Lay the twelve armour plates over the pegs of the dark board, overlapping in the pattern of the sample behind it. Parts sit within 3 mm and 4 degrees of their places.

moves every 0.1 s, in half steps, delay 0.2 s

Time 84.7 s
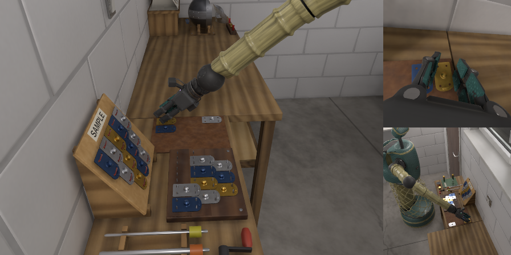C535 R472634469431568524532500595040e596515422

hold
hold
R500498500500500500460
hold
hold
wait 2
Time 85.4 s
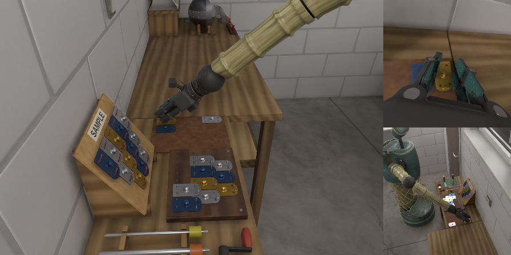C535 R472634469431568524532500595024e596516422

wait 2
R499486498
R499472498
R503452490
R507440477
R512446445
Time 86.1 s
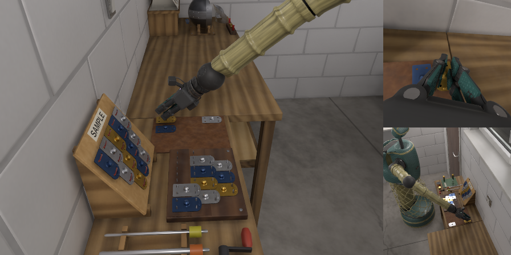C535 R472632469431568524532500595012e596513421

R520466414e506432473
R525486397
R528496394
R528500394
R528502396
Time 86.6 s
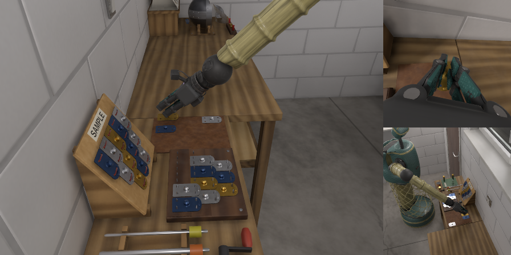C535 R476621453430568524533500595012e599497416

R526502393500502500500e489462476
R526502393
R524500392
R526500393
R526500393e479474473
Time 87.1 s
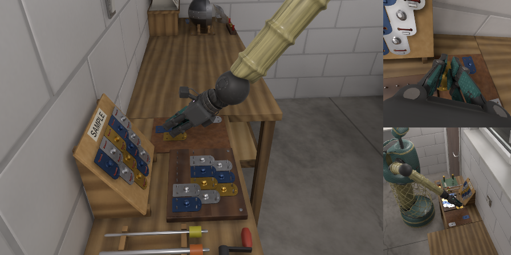C535 R483621425431567525534500594012e598487410

R525502397
R521506410
R517512430
R511520457
R504524478
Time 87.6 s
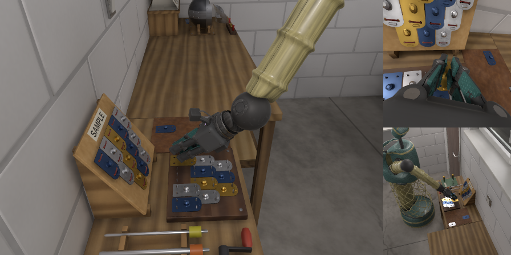C535 R490621398431568525534500594012e593482404

R502520492
R501510498
R500504500
R500502500
R500502500
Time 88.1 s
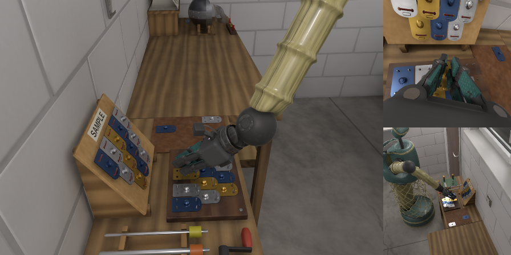C535 R491626392431568525534500594012e590485405

hold
hold
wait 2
R500502500500502500500
R500508500
R499510498e488504498
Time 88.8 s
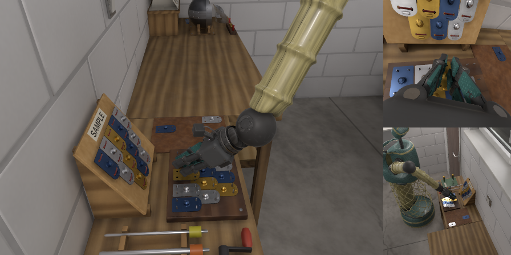C535 R491627392431568525534500594012e590486405

R499510498
R501508498
R500506500
R500506500
hold
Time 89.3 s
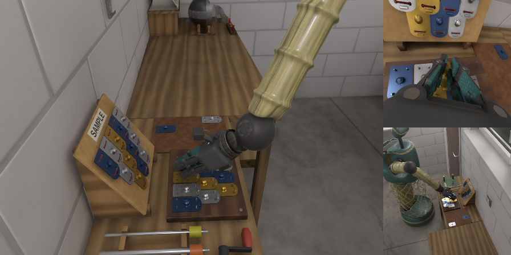C535 R491629392431568525535500594012e588487406

hold
R500502500500500500528
hold
R500500500
hold
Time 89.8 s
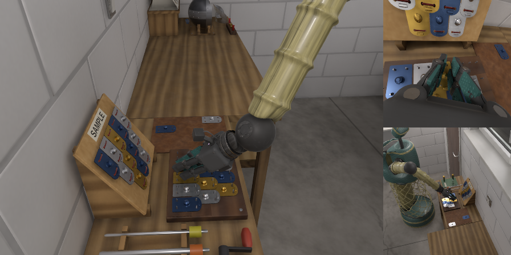C535 R491630392431568525534500594022e588488406

R501496498
R501488498
R498476501
R494466519
R487464542
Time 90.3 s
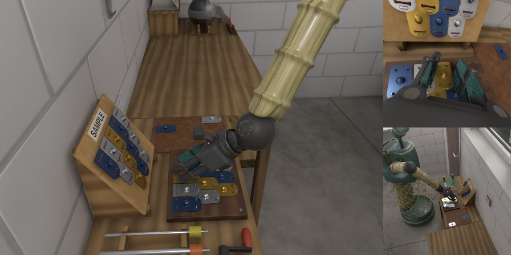C535 R491628392431568525535500594040e588487406

R479476569500498500500
R473488590e520502510
R470496598500498500500e515512513
R468496597e515520519
R470498598500498500500
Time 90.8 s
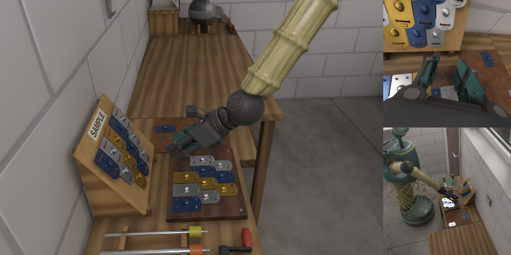C535 R486622408431568524533500594040e594484406

R472498598
R472500598500498500500
R470498598
R471500596502498501500
R471502594
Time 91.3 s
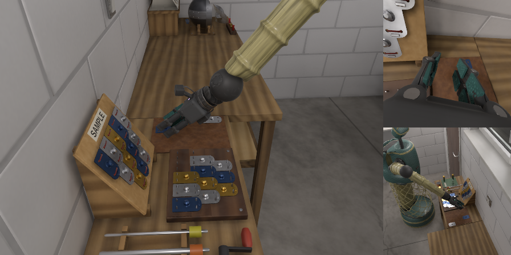C535 R478622435430568523531501595040e598491412

R476510580
R481518561500500500500
R490526533
R497526511
R498518499
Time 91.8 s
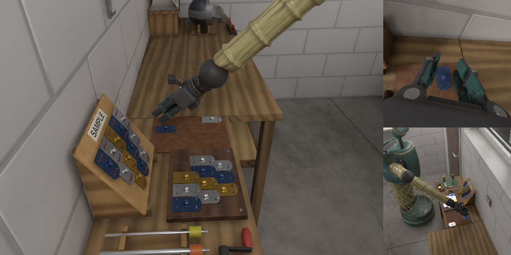C535 R472625456430568522530500595040e597502417

R499510498
R499504498
R500502500
hold
hold
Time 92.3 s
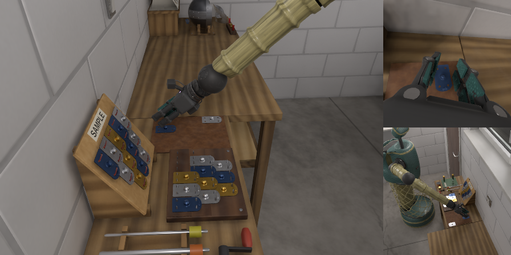C535 R472629457430568522530500595040e596507419

hold
R501506498
R502516501
R502520501
R500518500
R501512498
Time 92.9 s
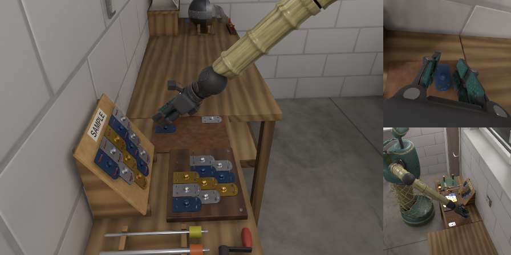C535 R472631457430568522530500595040e596509419

R501506498
R501504498
hold
hold
hold
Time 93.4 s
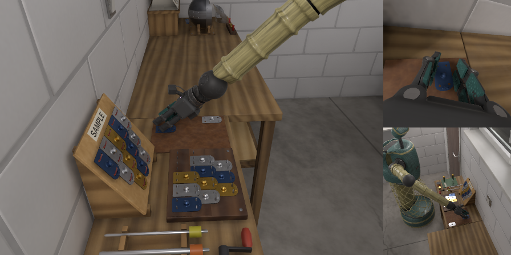C535 R472634457430568522530500595040e596511420

R501498498500500500460
hold
hold
hold
R498498499
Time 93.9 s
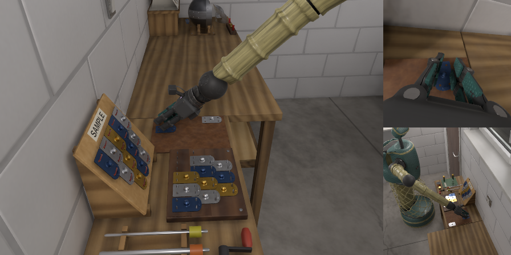C535 R472634457430568522530500595014e596511420

R498486499
R501472498
R503450490
R507438477
R518448447e503428470
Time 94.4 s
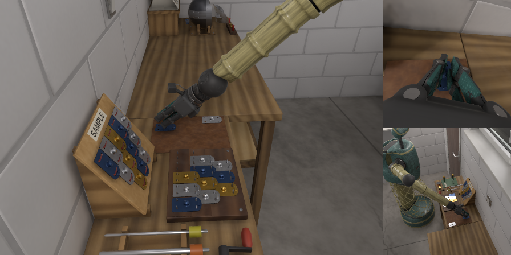C535 R472632457430568522530500595012e597509420

R529468417500502500500e503432470
R533484399e504442472
R536494396501502498500e501454475
R538502397501502498500e498462479
R536502396e496466480
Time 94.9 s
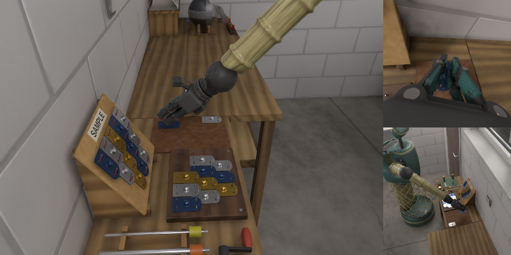C535 R478621441430567523531500595012e599493413

R534500395498502499500e494470479
R535502398e492474479
R529506413
R523512430500500500500
R513520458
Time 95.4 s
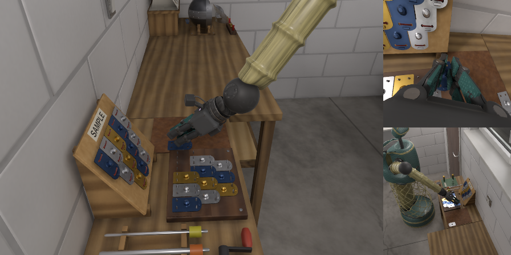C535 R488621414431568525534500594012e598484408

R506524481
R502520494
R501512498
R501506498
hold
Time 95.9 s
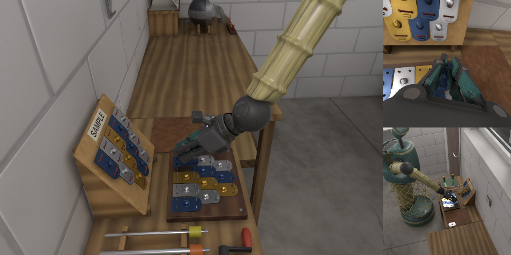C535 R491626403431568525534500594012e595486408

R500500500
hold
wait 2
R501502498
R501504498500498500500
R501506498
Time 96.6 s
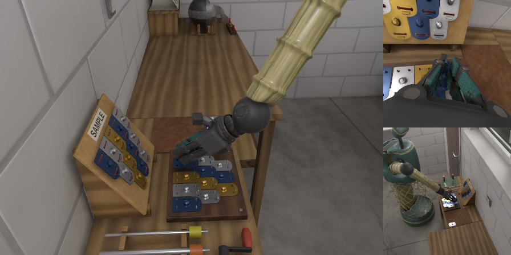C535 R491627403431568525534500594012e595487409

R500508500
R500508500
R498508499
R499506498
R501506498
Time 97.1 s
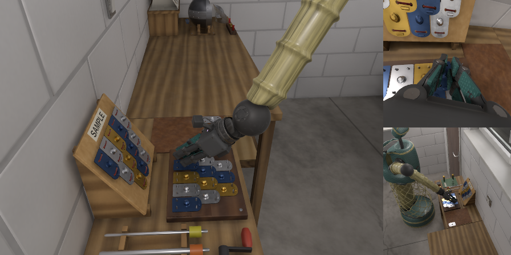C535 R491629403431568524533500594012e595489410

hold
hold
hold
R500500500500500500528
hold
hold
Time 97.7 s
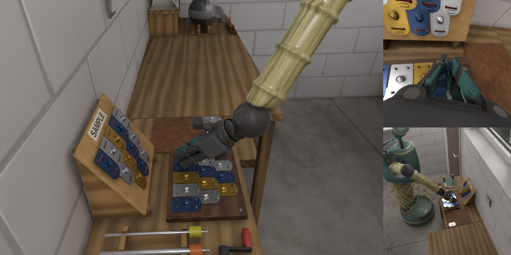C535 R491630403431568524533500594012e595490410

hold
R499496498
R499486498e495482488
R501474502e501472484
R506466521e523472492
